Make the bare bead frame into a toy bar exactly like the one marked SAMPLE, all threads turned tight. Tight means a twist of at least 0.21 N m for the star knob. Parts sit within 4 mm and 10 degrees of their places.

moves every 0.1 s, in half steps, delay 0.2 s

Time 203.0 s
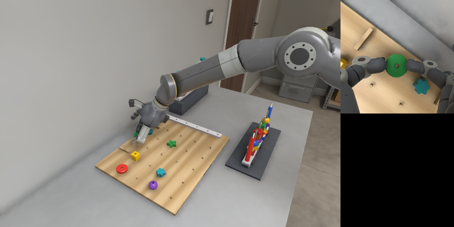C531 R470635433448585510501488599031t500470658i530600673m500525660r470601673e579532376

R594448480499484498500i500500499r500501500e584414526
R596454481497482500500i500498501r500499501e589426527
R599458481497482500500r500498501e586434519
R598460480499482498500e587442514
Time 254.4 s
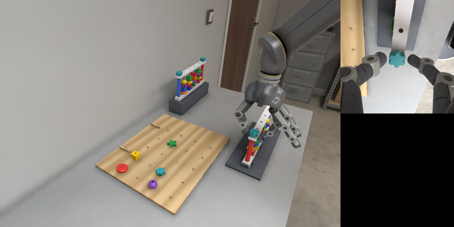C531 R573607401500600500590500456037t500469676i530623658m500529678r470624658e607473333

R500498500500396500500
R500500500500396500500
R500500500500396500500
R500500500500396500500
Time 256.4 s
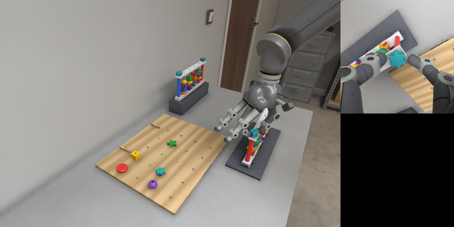C531 R574607401500600500409500459037t500469676i530624657m500529678r470624657e626470352

R500500500500398500500
R500500500500396500500
R500500500500410500500t500506500m500495500
R500500500500450500500
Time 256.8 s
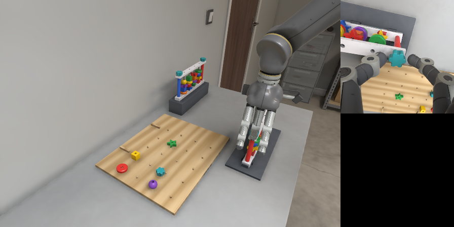C531 R573607401500600500466500406037t500469676i530624657m500529678r470624657e629470355

Rt500506500m500495500
Rt500506500m500495500
R500500500500516500500t500506500m500495500
R500500500500556500500t500502499m500498499
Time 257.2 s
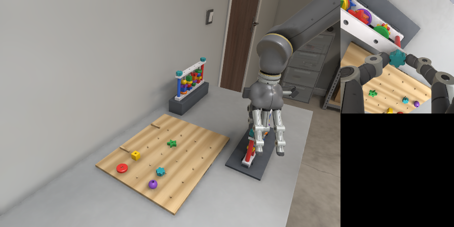C531 R574607401500600500498500400027t500474676i530624657m500524678r470624657e631470357

R500500500500590500500t500505498i500498502m500492497r500498502
R499500498500602500500t500509496i500494505m500485494r500493506
R500500500500602500500t500512495i500493506m500482493r500493506
R500498500500602500500i500492506r500492506
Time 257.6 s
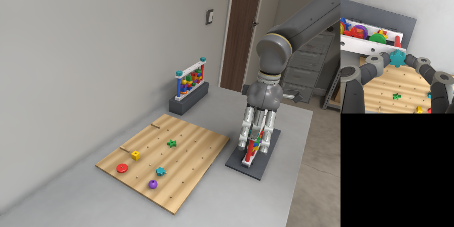C531 R574607401500600500452500413023t500476676i530623658m500522678r470623658e629470355

R500498500500602500500i500492506r500492506
R500498500500602500500i500492506r500492506
R500498500500604500500i500492505r500492505
R500498500500602500500t500511496i500492505r500492505
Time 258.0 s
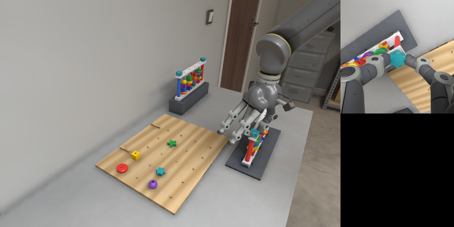C531 R574607401500600500407500464021t500477675i530615665m500522678r470615665e626470352

R502498499500602500500i500492505r500492505
R502498499500602500500i500492505r500492505
R500498500500602500500i500492504r500493504
R500498500500602500500
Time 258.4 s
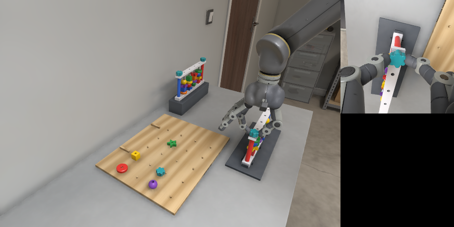C531 R574607401500600500414500550021t500477675i530604672m500522678r470604672e623470349

R500498500500602500500
R500498500500604500500i500497501
R500498500500606500500
R502500499500606500500
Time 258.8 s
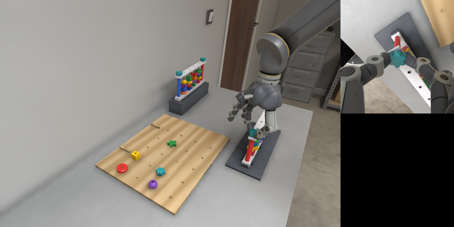C531 R574607401500600500476500597021t500477675i530597675m500522678r470598675e620470346

R502500499500606500500
R500498500500608500500
R500498500500608500500
R500498500500608500500
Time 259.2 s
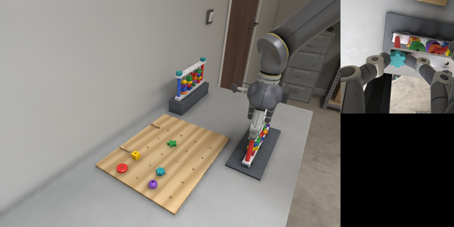C531 R574607401500600500546500589021t500477675i530595676m500522678r470598675e616470342

R500498500500608500500
R500498500500608500500
R500498500500606500500
R500498500500606500500
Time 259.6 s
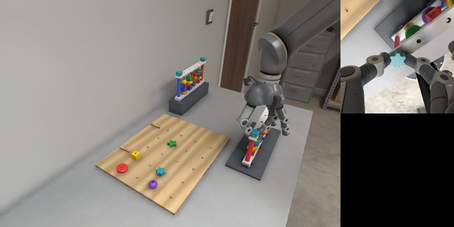C531 R574607401500600500599500515021t500477675i530595676m500522678r470598675e612471338

R500500500500608500500
R500498500500584500500t500506498m500491497
R502498499500538500500t500501500m500499500
R500498500500508500500t500498500m500501500
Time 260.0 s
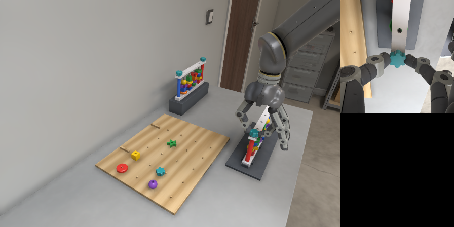C531 R573607401500600500579500439021t500477675i530595676m500522678r470598675e606474333

Rt500497500m500502500
Rt500496500m500503500
Rt500495500i500509496m500505500r500508496
Ri500516491r500515491
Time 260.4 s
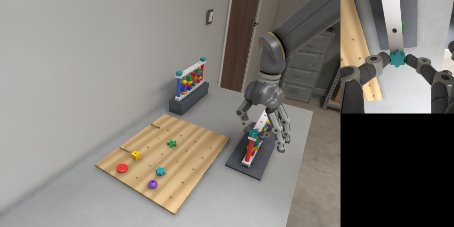C531 R573607401500600500573500432027t500474676i530595676m500524678r470598675e604474331

Rt500497500i500517490r500515491
Ri500516489r500512491
Rt500499500i500512491r500510492
R502500499500484500500i500510493r500510492
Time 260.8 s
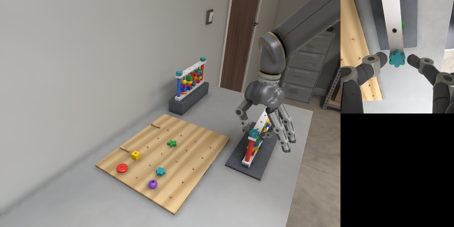C531 R573607401500600500573500432035t500470676i530611667m500528678r470613667e605474331

R500500500500442500500
R500500500500408500500i500504497r500504496
R500500500500396500500
R500500500500396500500
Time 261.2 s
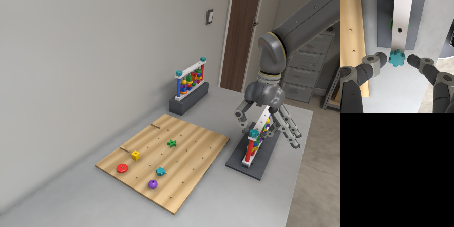C531 R573607401500600500590500456036t500469676i530624658m500529678r470624658e606474333

R500498500500396500500
R500498500500396500500
R500500500500398500500
R500500500500398500500
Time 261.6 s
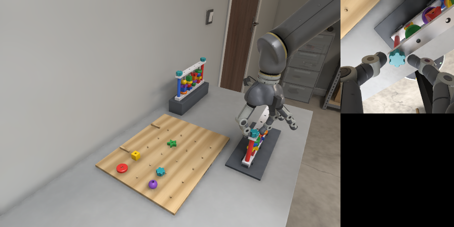C531 R573607401500600500594500535036t500469676i530624657m500529678r470624657e612472338

R500500500500396500500
R502500499500396500500
R502500499500398500500
R500500500500398500500
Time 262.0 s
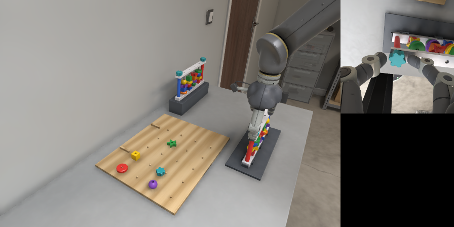C531 R573607401500600500539500592036t500469676i530624657m500529678r470624657e616470342

R501500502500396500500
R501500502499396498500
R500498500499396498500
R500500500498396501500
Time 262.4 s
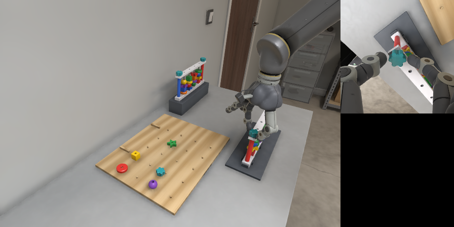C531 R574607401500600500461500592036t500469676i530624657m500529678r470624657e620470345

R500500500498398501500
R500500500500398500500
R500500500500396500500
R500500500500396500500
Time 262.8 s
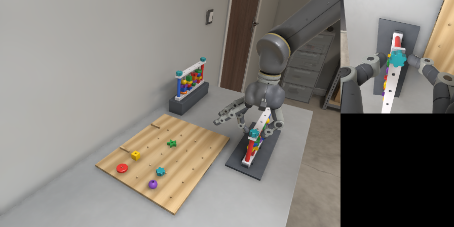C531 R574607401500600500407500536036t500469676i530624657m500529678r470624657e623470349

R500500500500396500500
R500500500500398500500
R501500502500398500500
R501500502500396500500
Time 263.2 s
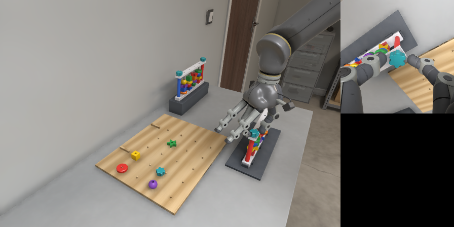C531 R574607401500600500410500457036t500469676i530624657m500529678r470624657e626470352

R500500500500396500500
R500500500500414500500t500505500m500495500
R500500500500456500500
Rt500505500m500495500
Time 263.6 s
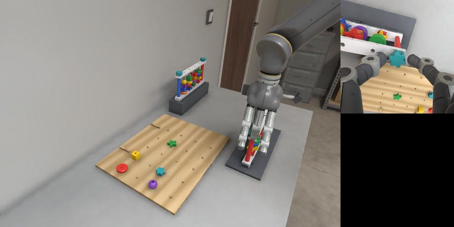C531 R574607401500600500467500406036t500469676i530624657m500528678r470624657e629470355

Rt500505500m500495500
R500500500500518500500t500505500m500495500
R500500500500558500500t500502499m500498499
R500500500500592500500t500508497i500498502m500487495r500497503
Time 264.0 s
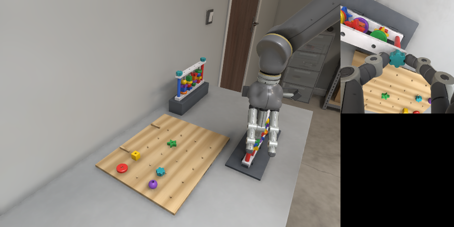C531 R574607401500600500478500402025t500474676i530624657m500523678r470624657e630470356

R500500500500602500500t500515494i500495505m500475490r500495505
R500498500500604500500t500520491i500491507m500468485r500493506
R500498500500604500500t500520492i500492507m500470486r500492506
R500498500500604500500t500520492i500492506m500470486r500492506
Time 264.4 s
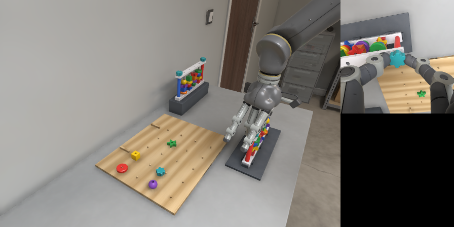C531 R574607401500600500420500440021t500477675i530620661m500521678r470621660e628470354

R500498500500604500500i500492506r500492506
R500498500500604500500i500492505r500492505
R500498500500604500500i500493504r500492505
R502498499500604500500i500495503r500492505
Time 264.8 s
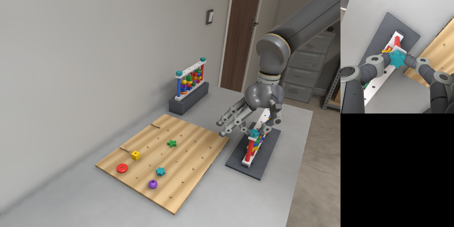C531 R573607401500600500400500506020t500477675i530612668m500521677r470613666e625470351

R502498499500604500500i500494503r500492505
R500498500500604500500i500494503r500492504
R500498500500604500500
R500498500500604500500i500495502
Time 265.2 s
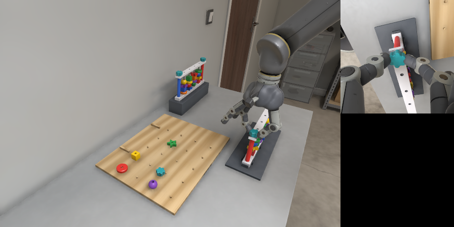C531 R574607401500600500444500583020t500477675i530602673m500521677r470601674e622470347

R500498500500604500500i500495502r500497501
R500498500500604500500
R500498500500604500500
R502498499500604500500
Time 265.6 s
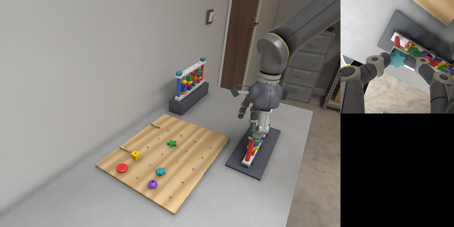C531 R573607401500600500521500598020t500477675i530596675m500521677r470596676e618470344

R502498499500604500500
R500500500500604500500
R500500500500604500500
R499498498500600500500
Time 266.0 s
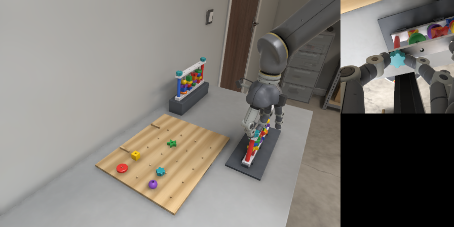C531 R574607401500600500585500552020t500477675i530595676m500521677r470595676e614471340

R500498500500590500500
R500498500500576500500t500519493i500499501m500471487r500499500
R500498500500560500500
R500498500500546500500t500520492m500469486
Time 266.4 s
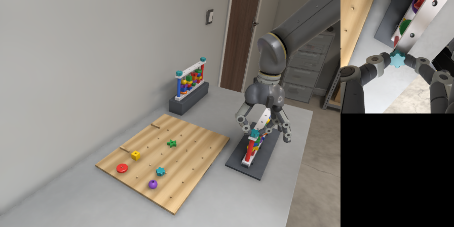C531 R574607401500600500598500483020t500477675i530595676m500521677r470595676e609472336

R499498498500532500500
R500498497500520500500
hold
R499498498500504500500
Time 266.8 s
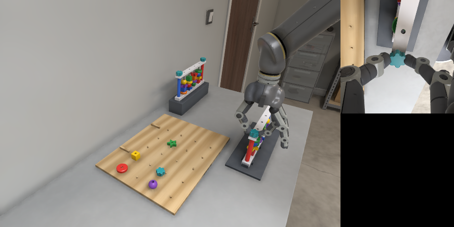C531 R573607401500600500589500454021t500477675i530595677m500521678r470594676e607473334

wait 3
Rt500512496m500481493
Rt500502499m500496499
Rt500499500m500501500
R502498499t500498500m500502500
Rt500497500m500503500
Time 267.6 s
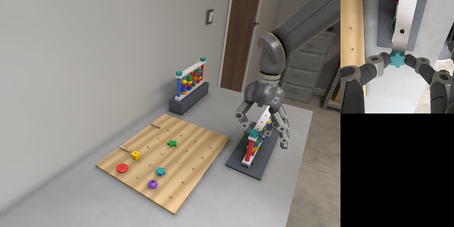C531 R573607401500600500588500452021t500477675i530595677m500521678r470594676e606474333

R500500500500500500500t500495500i500506497m500505500r500506498
R500500500t500494500i500517491r500518491
Rt500496500i500521487r500520489
R500498500t500501500i500519487m500499500r500518489
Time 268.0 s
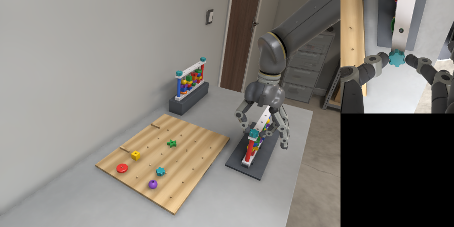C531 R573607401500600500588500452030t500472676i530596676m500526678r470595676e606473333

R500480500i500512491r500513490
R497460500i500509493r500509492
R475458494500490500500r500506495
R445470492502478499500i500503497
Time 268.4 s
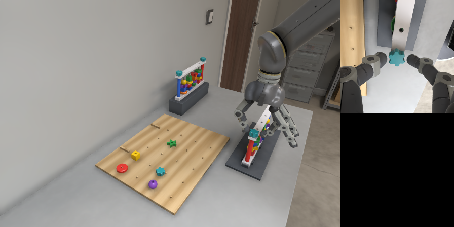C531 R573605401500600500588500452034t500470676i530619662m500527678r470618662e607473332

R429486490503470498500
R430500488503466498500i500501499
R437506488504464499500i500504496
R441508490506462501500
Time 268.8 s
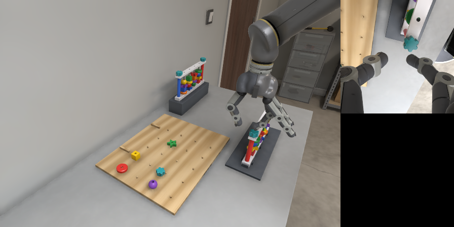C531 R563598399501600501594500465032t500471676i530622659m500527678r470625657e607473330

R443510489504462502500
R446512489503464500500r500500499
R447512490503464500500
R448514492504464502500r500501499
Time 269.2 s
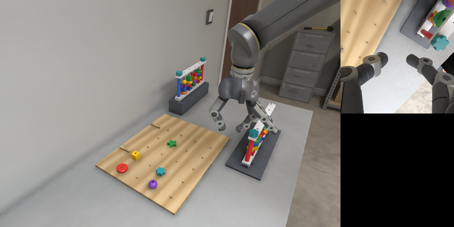C531 R550600396501600505600500493032t500471676i530622659m500527678r470624657e602476330

R451514492504464502500
R450514491504464502500
R450516491504464502500
R451516490504464502500
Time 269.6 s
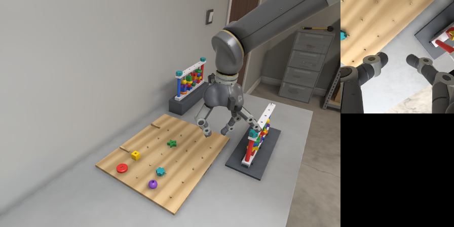C531 R538603394499600507598499521032t500471676i530622659m500527678r470625656e597479331

R453516491504464505500
R454518493504464505500
R454520493502464503500
R453520491502464503500
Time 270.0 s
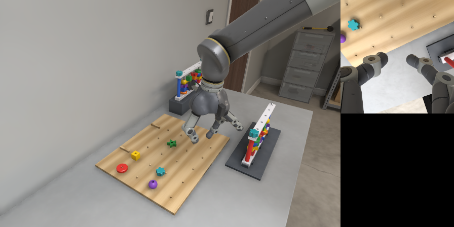C531 R527607392495599509588500548032t500471676i530622659m500527678r470625657e593483332

R451522492504464505500
R453522491504464505500
R453524491502464503500
R453528491502464503500
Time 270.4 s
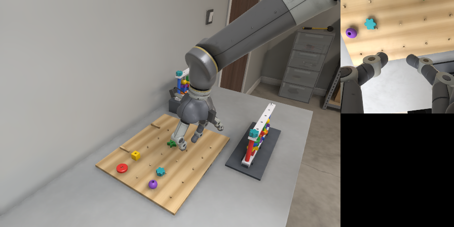C531 R516612390491599510571500571032t500471676i530622659m500527678r470625657e588487335

R451532492502464506500
R452534494502462506500
R455540494501464504500
R457546493501466504500
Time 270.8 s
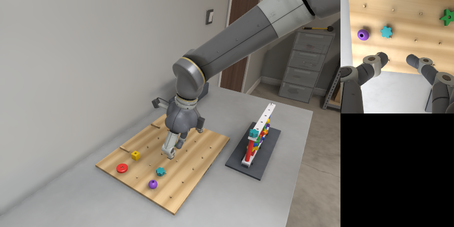C531 R505618388486599508548500588032t500471676i530622659m500527678r470625657e584493340

R466548496501474504500
R480544498500484503500
R492528499500492503500
hold
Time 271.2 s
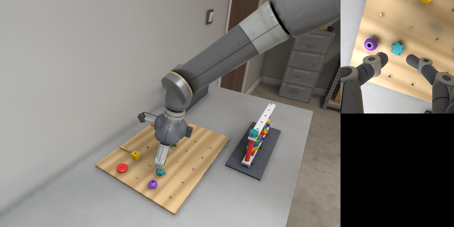C531 R496628387482598505524500597032t500471676i530622659m500527678r470625657e579501346

hold
hold
hold
R500502503500504500500
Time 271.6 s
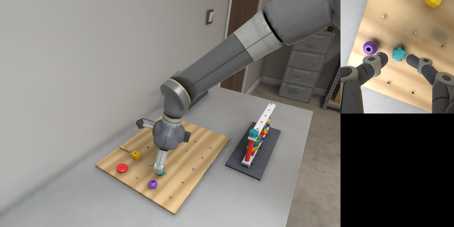C531 R495631387481598504520500598032t500471676i530622659m500527678r470625657e578504347

R501504504500506500500
R501510504500506500500
R500516503500506500500
R500524500500504500500
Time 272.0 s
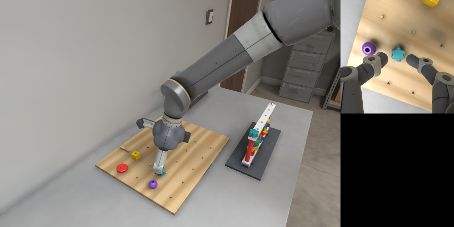C531 R495632387481598504523500597032t500471676i530622659m500527678r470625657e577504347

R500530500
R500526500
R500518500t500504500i500503498m500495500
R500510500t500505500m500494500
